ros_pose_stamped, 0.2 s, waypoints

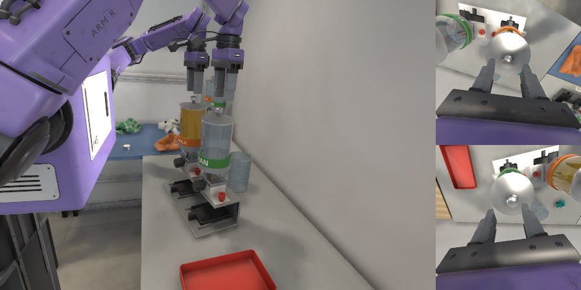R 430 126 434, 0 0 -100, -27 96 0, 48. L 371 311 420, 0 0 -100, -27 96 0, 48. Base. Camera 253 -525 538, 24 90 -36, 97 -22 8
right_pose: {position: {x: 0.4305, y: 0.1265, z: 0.4343}, orientation: {x: -0.135, y: 0.991, z: -0.001, w: 0.001}}
right_gripper: {position: 0.0479}
left_pose: {position: {x: 0.3712, y: 0.3114, z: 0.4198}, orientation: {x: 0.138, y: -0.990, z: 0.002, w: 0.001}}
left_gripper: {position: 0.0479}
base: {forward: 0.0000, left: 0.0000, turn_left: 0.000}

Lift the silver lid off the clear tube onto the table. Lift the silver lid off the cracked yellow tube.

right_pose: {position: {x: 0.4222, y: 0.1354, z: 0.4243}, orientation: {x: -0.139, y: 0.990, z: 0.001, w: 0.001}}
left_pose: {position: {x: 0.3716, y: 0.3109, z: 0.4201}, orientation: {x: 0.138, y: -0.990, z: 0.001, w: 0.001}}
